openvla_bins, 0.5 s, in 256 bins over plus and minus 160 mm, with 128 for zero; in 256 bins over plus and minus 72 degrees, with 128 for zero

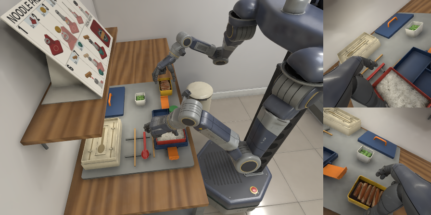R 19 -153 1060, 7 86 51, -99 10 -3, 88, tips 15 -5 125, 23 98 125, 6 98 125, -10 40 66, -22 39 59. L 3 100 793, 9 54 84, 97 14 -20, 96, tips 15 12 123, 24 -105 125, 7 -106 125, -10 -40 66, -22 -39 60. Base. Camera 1534, -5 -70 -72

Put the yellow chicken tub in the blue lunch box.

128 128 128 128 128 128 233 128 128 128 128 128 128 128 128 128 128 128 128 128 128 128 121 130 124 149 106 103 255 128 128 128 128 128 128 128 128 128 128 128 128 128 128 128 128 128 128
